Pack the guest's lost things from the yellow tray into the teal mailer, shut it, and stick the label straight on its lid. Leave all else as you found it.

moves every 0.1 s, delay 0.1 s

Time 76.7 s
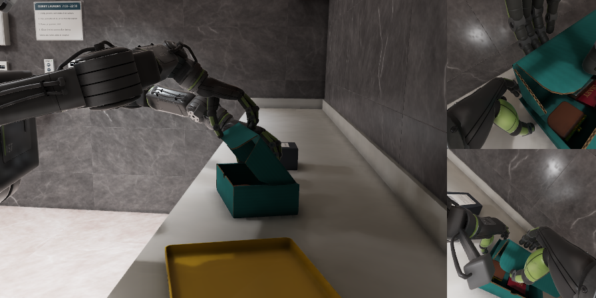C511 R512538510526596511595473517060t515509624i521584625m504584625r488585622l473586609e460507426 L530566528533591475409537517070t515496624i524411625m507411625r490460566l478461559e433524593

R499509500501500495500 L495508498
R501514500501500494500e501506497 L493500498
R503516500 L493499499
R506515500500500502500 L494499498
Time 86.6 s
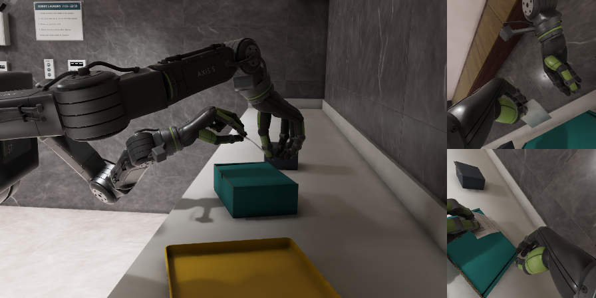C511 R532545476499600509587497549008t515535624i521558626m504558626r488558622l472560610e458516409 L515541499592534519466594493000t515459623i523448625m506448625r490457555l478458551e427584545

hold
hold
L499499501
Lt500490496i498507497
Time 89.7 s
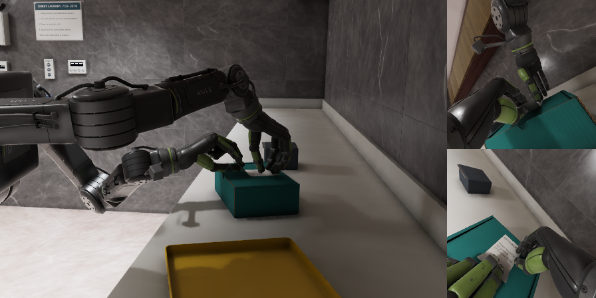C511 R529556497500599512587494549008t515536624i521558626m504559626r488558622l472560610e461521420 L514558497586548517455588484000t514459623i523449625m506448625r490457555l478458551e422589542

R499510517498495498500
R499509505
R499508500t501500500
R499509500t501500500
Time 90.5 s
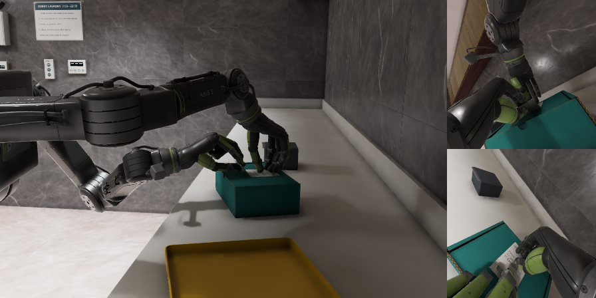C511 R529558501502599510584493553007t514536624i521558626m504558625r488558622l472560610e462521424 L514558497586548518455588484000t514460624i523449625m507448625r490457555l478458551e422588542

Lt500492497i499504498m499505497
Lt500497499i500501499m500502499
Lt500501500i500499500m500499500
Rt503500500 Lt500503500i500497500m500497500
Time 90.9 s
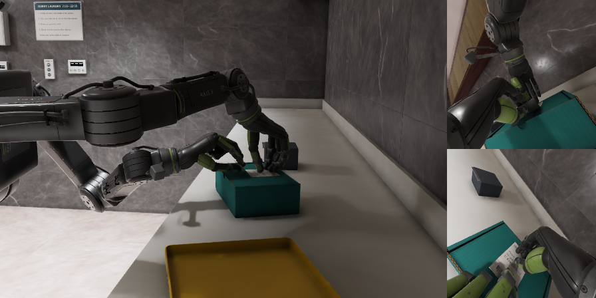C511 R529558501502599510584493553007t514536625i521558626m504558625r488558622l472560610e462521424 L514558497586548517455588484000t514461624i523448625m507447625r490457555l478458551e422588542

Lt500505500i500495500m500495500
Lt501509500i500491500m500491500r500502504l501502503
L500500501t502510500l500501503
Lt502509501i501495501r500502507l500501504
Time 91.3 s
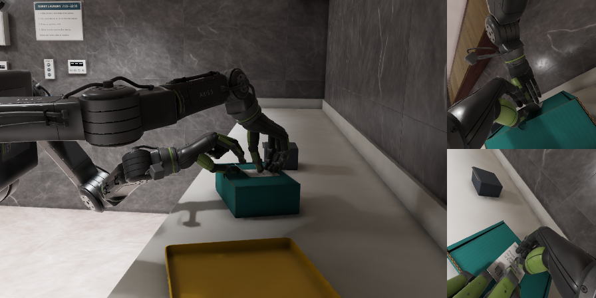C511 R529558501502599510584493553007t514536624i521558626m504558625r488558622l472560610e462521424 L514557497586547517455588484017t514470624i523439625m506438625r490459559l478459554e422588542

L499500501r500500504
Rt503499500 L492500499t503504501r500500502l501502504
L484500497t502503501r500500502
L478499495l501501503
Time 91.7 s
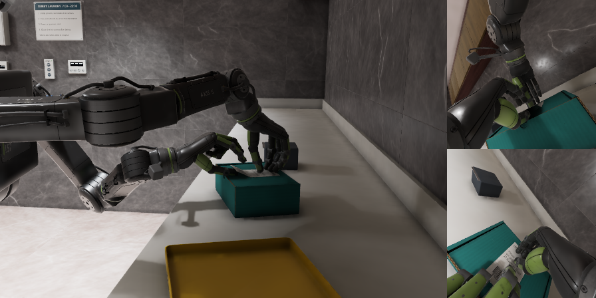C511 R529558502501599510584493554009t517534624i521558626m504557625r488558622l472560610e462521424 L511558496586548518455588483017t516470624i524438626m506438625r490459563l479461558e420589542

L476499494r500500502
Rt499502500 L476499494t500504500r500500502
R500508498t498503500 L477498496t499506500i500498500m500498500e493507500
R501504498t497505500 L479495504500502504500t499507500r500501501e495505507
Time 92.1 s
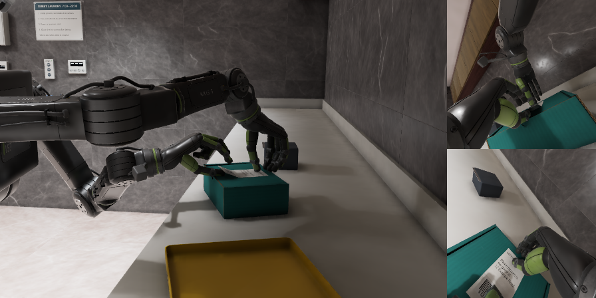C511 R529558502501599510584494554012t519531625i521558626m504558625r488558622l472560610e462521424 L503558495586548518455588484019t517470624i524437626m506437625r490459566l479461559e417592542

R499499498t496507499 L482490515500504508500t498511500i500495500m500495500e497503513
R491495497t496506499 L481485529500506512500t497510500e500498522
R482492496t497503499 L480482538501507514500t496509499i500494500m500494500e511487538
R481496497t500499500 L481479540501507515500t497508499i500494500m500494500e519478543
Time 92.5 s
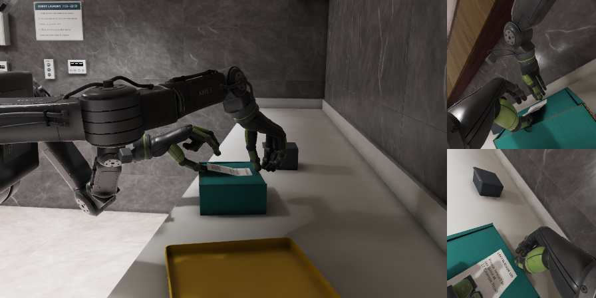C511 R524556501502599510584493553005t514538624i521558626m504558625r488558622l472560610e461520421 L495552507577563510438578489037t515483624i524431626m506431625r490460566l479461559e418591552

R486506498 L483479540500506517500t497508499i500493500m500493500e518478533
R493510498t501498500 L485480539500505518500t499509499i500492500m500492500e516480522
R498509499 L486480539500505518500t500509499i500493500m500493500e516480517
R499507500500500501500t500498500 L488479539499504517500t500511499i500491500m500491500e518477515
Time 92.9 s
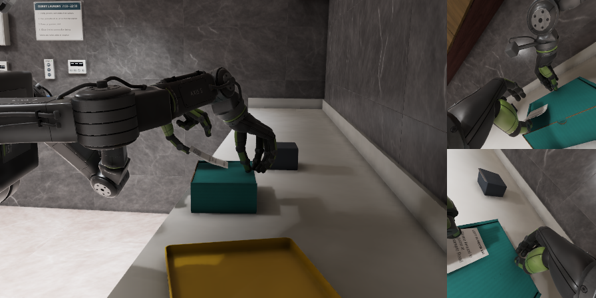C511 R522558500502599510584493553005t515538624i521558626m504558625r488558622l472560610e461521417 L487544525559581505420559494058t514494623i524421626m507421625r490460566l479461559e425582564

R499506500 L489480538499504517500t500510500i500491500m500492500
R500501500t500496501 L491484532499503515500t501508500i500493500m500493500
R498495500 L493488523499502511500
R489492498t499496502 L495492512t501501501
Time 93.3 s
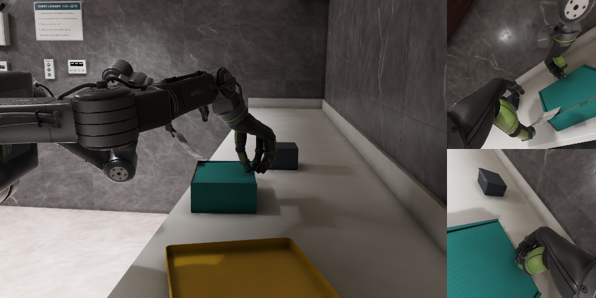C511 R522558500501600510584494553007t515536624i521558626m504558625r488558622l472560610e461521418 L484539536543590501410543496075t514503623i524413626m507413625r490460566l479461559e431573569

R479491495e496491485 Lt501498501
R478498495t500501500e496494485 L498498499501500500500t501496501
R484506496e498504490 L499499498t500495501
R492510498e499508494 Lt500495500
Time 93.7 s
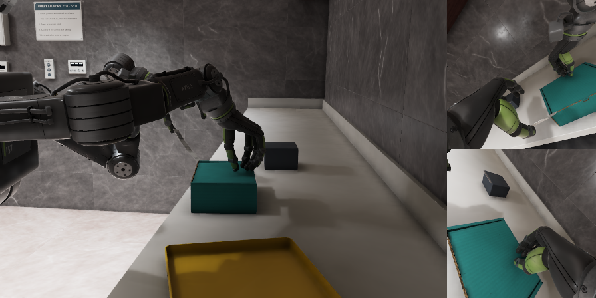C511 R514558499501599510584494553008t515535625i521558626m504558625r488558622l472560610e460520412 L483538537542591501410542497072t515500624i524413626m507413625r490460566l479461559e432572569

R497510500e500505499 Lt500496500
R499508500 Lt500496500
hold
hold
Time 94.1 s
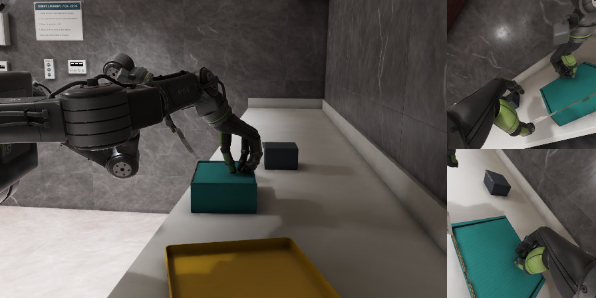C511 R513558498502599510584493553007t515536624i521558626m504558625r488558622l472560610e460520411 L483538537542591501410542497067t515495624i524413626m507413625r490460566l479461559e432572569

hold
hold
hold
L500500500t499500500
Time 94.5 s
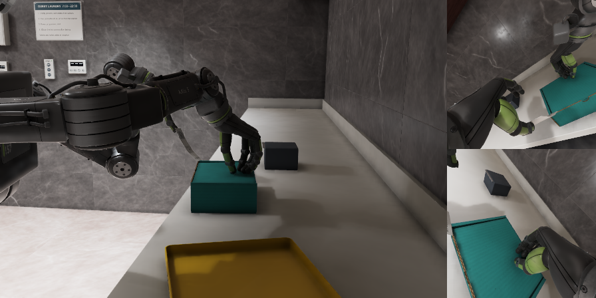C511 R513558498501599510584493553007t515536624i521558626m504558625r488558622l472560610e460520412 L483538537542591501410542497067t515495624i524413626m507413625r490460566l479461559e432572569

hold
hold
Rt501500500
hold
hold
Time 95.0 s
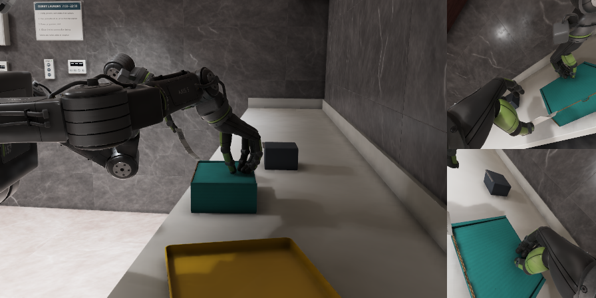C511 R513558498501599510584493553007t515535624i521558626m504558625r488558622l472560610e460520412 L483538537542591501409542497067t515495624i524413626m507413625r490460566l479461559e432572569

R499497497t501495500i500504500m500506501r500505500l500505500 Lt500501500
R498486494t501493500i500506500m500508501r500506500l500506500
R496471489t500489500i500510500m500513501r500509500l500508500 L499499500
R493463482t500495500i500505500m500504500r500505500l500505500
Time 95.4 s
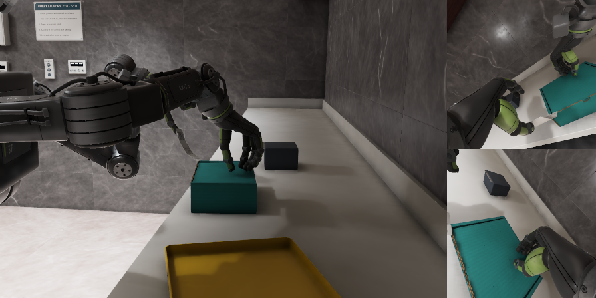C511 R513551495501600510584494553025t515527624i521566626m504569626r488566622l472568610e459518410 L484538537542591501409542496067t514495624i524413626m507413625r490460566l479461559e432572569

R490467471t500492500i500509500m500507499r500509500l500509500 Lt501500500
R488475461t500496500i500505500m500503499r500505500l500506500e486490467
R487482455t500492500i500508500m500507500r500508500l500509500e483493463
R487484454t500496500i500504500m500504500r500504500l500504500
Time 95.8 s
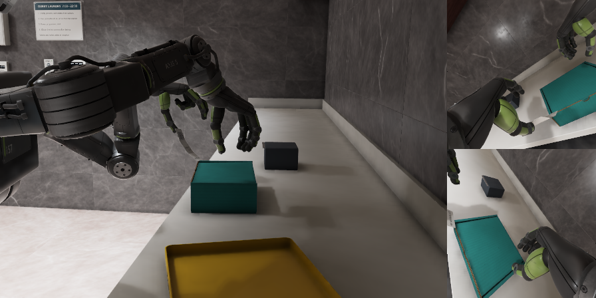C511 R508542481502599510584493553037t515521624i521573626m504573625r488573622l472576610e453513396 L483538537542591501409542497067t515495624i524413626m507413625r490460566l479461559e432572569

R486484454t500492500i500507500m500507500r500507500l500507499
R486485455500500501500t500495500i500504500m500504500r500504500l500504499
R488487463t500494500i500506500m500505500r500506500l500505500
R491490472m500504500l500503500
